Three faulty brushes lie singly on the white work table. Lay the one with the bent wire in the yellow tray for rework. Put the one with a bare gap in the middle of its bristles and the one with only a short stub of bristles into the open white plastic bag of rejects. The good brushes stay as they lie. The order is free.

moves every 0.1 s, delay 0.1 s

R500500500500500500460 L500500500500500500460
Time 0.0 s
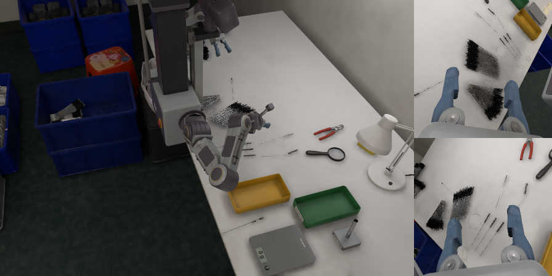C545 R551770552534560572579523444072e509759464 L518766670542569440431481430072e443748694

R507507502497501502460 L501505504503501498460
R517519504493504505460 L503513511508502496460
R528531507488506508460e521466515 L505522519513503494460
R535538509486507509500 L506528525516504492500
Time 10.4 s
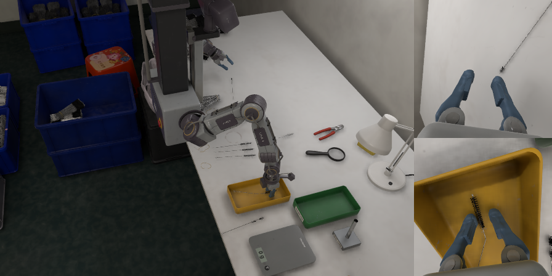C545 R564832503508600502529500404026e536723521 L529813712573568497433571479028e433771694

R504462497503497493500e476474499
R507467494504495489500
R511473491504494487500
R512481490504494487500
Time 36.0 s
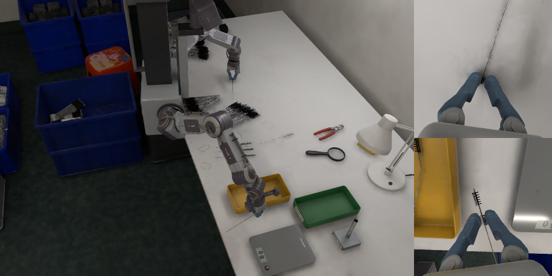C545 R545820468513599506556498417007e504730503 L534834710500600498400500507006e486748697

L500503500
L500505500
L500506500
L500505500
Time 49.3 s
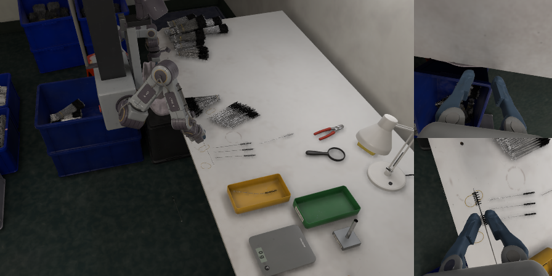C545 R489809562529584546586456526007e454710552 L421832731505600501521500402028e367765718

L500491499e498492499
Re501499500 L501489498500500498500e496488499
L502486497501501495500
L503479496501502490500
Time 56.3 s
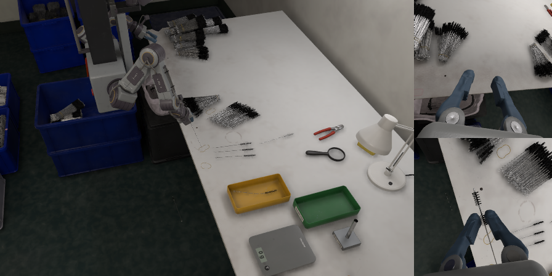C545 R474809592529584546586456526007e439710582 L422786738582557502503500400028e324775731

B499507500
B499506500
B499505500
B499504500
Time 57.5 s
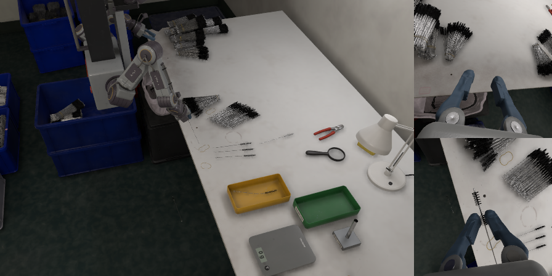C545 R471809597529584546586456526007e436710586 L419786743582558502503500400028e321775736

B499507500
B499508500
B499509500
B498509500
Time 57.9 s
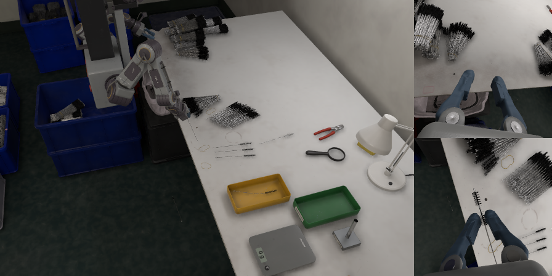C545 R470809600529584546586456526007e435710590 L418786746582558502503500400028e320775739

B498509499
B498510499
B498510500
B498510500
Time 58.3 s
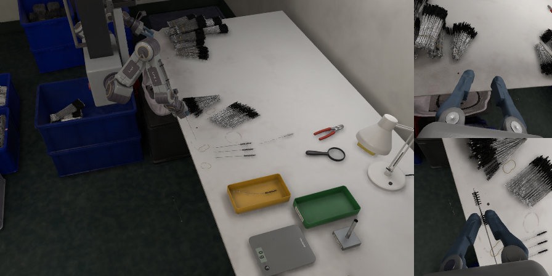C545 R468809603529584546586456526007e433710593 L416786750582558502503499400028e318775743

B499510500
B499510500
B498509500
B498508500
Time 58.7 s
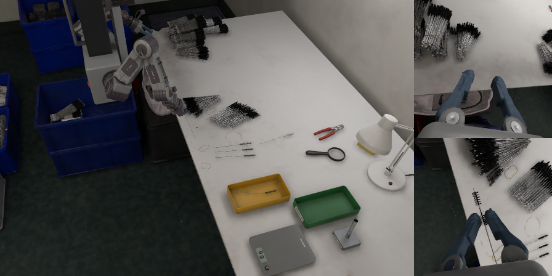C545 R466809607529584546586456526007e431710597 L414786754582557502503500400028e316775747

B499507500
B499507500
B499506500
B499504500
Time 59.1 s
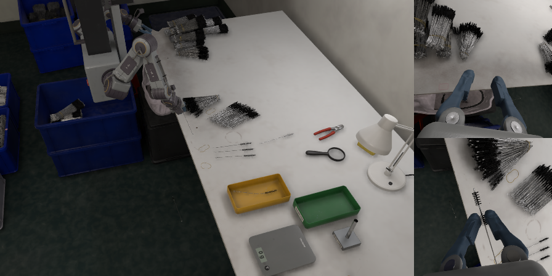C545 R465809610529584546586456526007e429710600 L412786757582557502503500400028e315775750

B499503500
hold
hold
B500501500
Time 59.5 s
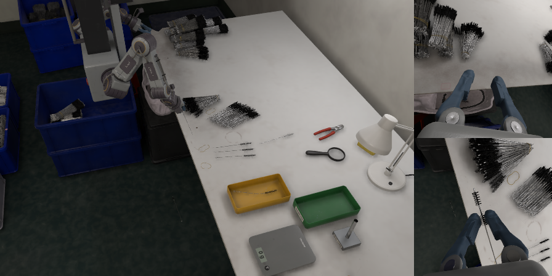C545 R464809611529584546586456526007e429710601 L412786758582558502503500400028e314775750

B500502500
B500503500
B499505500
B499506500
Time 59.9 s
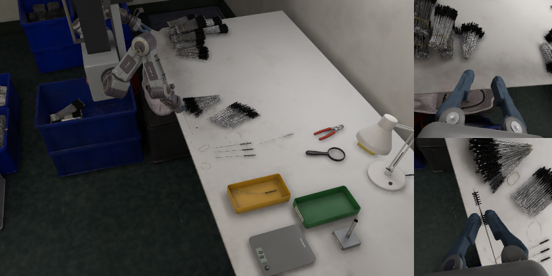C545 R463809612529584546586456526007e428710602 L411786758582557502503500400028e314775752

B499506500
B499507500
B498508500
B498509500
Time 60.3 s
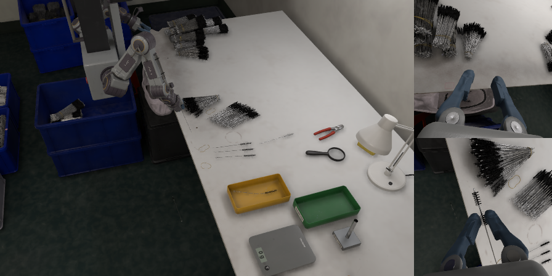C545 R462809615529584546586456526007e427710605 L410786761582557502503499400028e312775754

B498510500
B499510500
B499510500
B498510500
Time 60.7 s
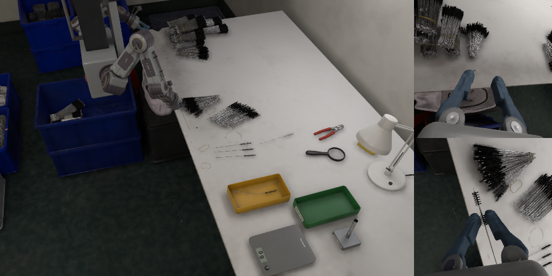C545 R460809619529584546586456526007e425710609 L408786765582558502503500400028e310775758

B498510500
B498510500
B498510500
B498509500
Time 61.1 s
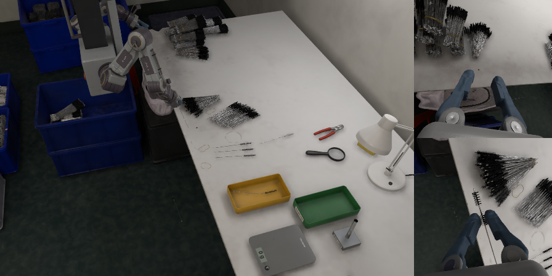C545 R458809623529584546586456526007e423710613 L406786769582558502503500400028e308775762

B499508500
B499507500
B499507500
B499506500
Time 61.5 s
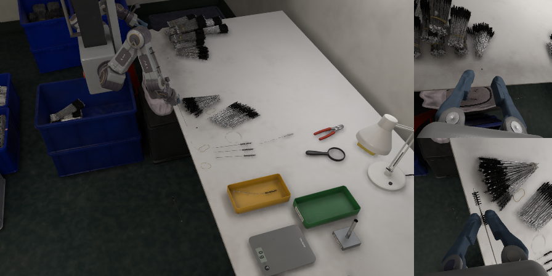C545 R456809626529584546586456526007e421710616 L404786772582557502503500400028e307775765

B499505500
hold
B500502500
hold
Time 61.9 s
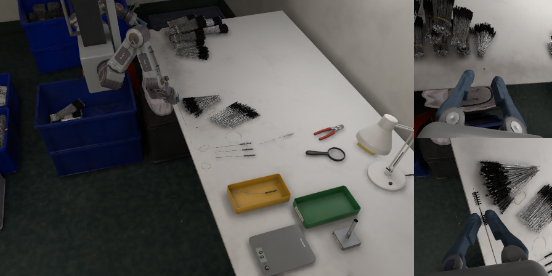C545 R455809628529584546586456526007e421710617 L403786774582558502503500400028e306775767

hold
B499501500
B499503500
B499505500
